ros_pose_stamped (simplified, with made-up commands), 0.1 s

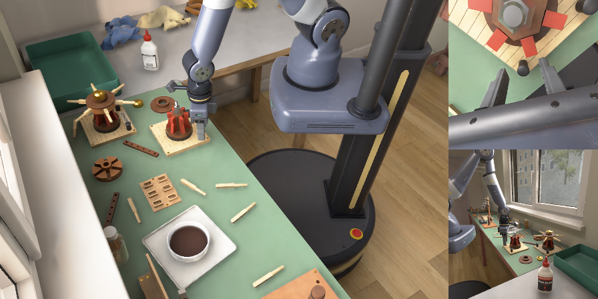R 377 120 43, -1 0 -100, -2 -100 0, 47. Base. Camera 302 968 833, 1 -70 -72, -100 -2 1
pose: {position: {x: 0.3766, y: 0.1196, z: 0.0426}, orientation: {x: 1.000, y: -0.010, z: -0.004, w: 0.002}}
gripper: {position: 0.0466}
base: {forward: 0.0000, left: 0.0000, turn_left: 0.000}

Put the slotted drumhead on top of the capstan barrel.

pose: {position: {x: 0.3772, y: 0.1201, z: 0.0643}, orientation: {x: 1.000, y: -0.021, z: -0.005, w: 0.002}}
base: {forward: 0.0000, left: 0.0001, turn_left: 0.000}
